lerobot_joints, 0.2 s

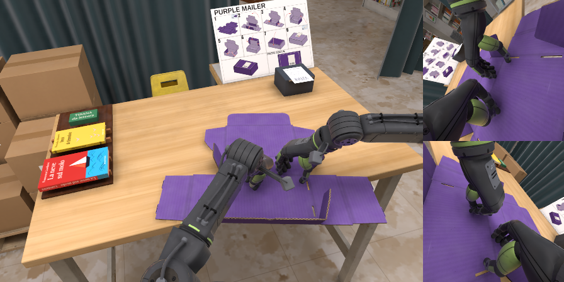R joints 91 7 -85 85 67 -70 46, 503 114 819, -4 -1 -100, 81 58 -4, 47, tips 15 19 124, 20 83 126, 3 79 126, -13 75 122, -27 77 109. L joints 75 59 -66 108 78 -67 -6, 504 225 814, 13 15 -98, -65 76 3, 0, tips 9 -44 122, 19 -37 119, 5 -51 124, -12 -47 120, -28 -52 108. Torso joints 227. Base. Camera -29 443 1461, 75 -15 -64, -24 -97 -6
{"right_j1.pos": 90.6, "right_j2.pos": 7.0, "right_j3.pos": -84.7, "right_j4.pos": 85.0, "right_j5.pos": 66.7, "right_j6.pos": -69.5, "right_j7.pos": 45.7, "right_grip.pos": 49, "right_thumb_x.pos": 15.1, "right_thumb_y.pos": 19.2, "right_thumb_z.pos": 124.0, "right_index_x.pos": 20.1, "right_index_y.pos": 82.7, "right_index_z.pos": 126.2, "right_middle_x.pos": 3.3, "right_middle_y.pos": 78.9, "right_middle_z.pos": 125.8, "right_ring_x.pos": -12.7, "right_ring_y.pos": 75.0, "right_ring_z.pos": 122.0, "right_little_x.pos": -27.5, "right_little_y.pos": 77.1, "right_little_z.pos": 109.2, "left_j1.pos": 75.3, "left_j2.pos": 58.7, "left_j3.pos": -66.2, "left_j4.pos": 108.1, "left_j5.pos": 78.0, "left_j6.pos": -67.2, "left_j7.pos": -5.5, "left_grip.pos": 0, "left_thumb_x.pos": 9.0, "left_thumb_y.pos": -43.8, "left_thumb_z.pos": 121.7, "left_index_x.pos": 19.5, "left_index_y.pos": -37.1, "left_index_z.pos": 119.5, "left_middle_x.pos": 4.8, "left_middle_y.pos": -51.4, "left_middle_z.pos": 124.0, "left_ring_x.pos": -11.7, "left_ring_y.pos": -46.8, "left_ring_z.pos": 120.4, "left_little_x.pos": -27.6, "left_little_y.pos": -51.5, "left_little_z.pos": 108.4, "t1.pos": 226.6, "forward.pos": 0.0, "left.pos": 0.0, "turn_left.pos": 0.0}

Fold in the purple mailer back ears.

{"right_j1.pos": 91.3, "right_j2.pos": 5.2, "right_j3.pos": -86.0, "right_j4.pos": 87.8, "right_j5.pos": 63.7, "right_j6.pos": -75.4, "right_j7.pos": 58.2, "right_grip.pos": 53, "right_thumb_x.pos": 15.3, "right_thumb_y.pos": 18.2, "right_thumb_z.pos": 124.0, "right_index_x.pos": 20.2, "right_index_y.pos": 87.1, "right_index_z.pos": 126.1, "right_middle_x.pos": 3.1, "right_middle_y.pos": 82.5, "right_middle_z.pos": 127.8, "right_ring_x.pos": -12.7, "right_ring_y.pos": 75.0, "right_ring_z.pos": 122.0, "right_little_x.pos": -27.7, "right_little_y.pos": 77.6, "right_little_z.pos": 109.3, "left_j1.pos": 74.5, "left_j2.pos": 58.6, "left_j3.pos": -66.8, "left_j4.pos": 107.4, "left_j5.pos": 78.1, "left_j6.pos": -66.9, "left_j7.pos": -6.0, "left_grip.pos": 0, "left_thumb_x.pos": 18.3, "left_thumb_y.pos": -68.2, "left_thumb_z.pos": 109.8, "left_index_x.pos": 19.5, "left_index_y.pos": -34.0, "left_index_z.pos": 117.7, "left_middle_x.pos": 5.0, "left_middle_y.pos": -42.2, "left_middle_z.pos": 120.8, "left_ring_x.pos": -11.7, "left_ring_y.pos": -46.9, "left_ring_z.pos": 120.4, "left_little_x.pos": -27.7, "left_little_y.pos": -51.6, "left_little_z.pos": 108.4, "t1.pos": 226.1, "forward.pos": -0.1, "left.pos": 0.0, "turn_left.pos": 0.0}
